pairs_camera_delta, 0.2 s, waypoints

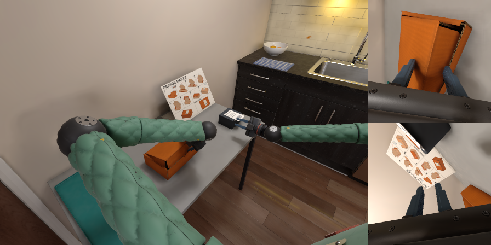R 323 -3 1124, -72 -30 63, -26 95 16, 24. L 9 118 1003, -45 39 81, 62 79 -3, 58. Base. Camera 816, -4 -79 -61

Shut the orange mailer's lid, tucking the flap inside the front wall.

R: position x=+44 y=-14 z=+17 rotation rx=+10.3 ry=+3.7 rz=-8.0 | L: position x=+3 y=+7 z=+0 rotation rx=-5.6 ry=+4.2 rz=-5.1 grip=+5 | base forward=+0 left=+0 turn_left=+0.0
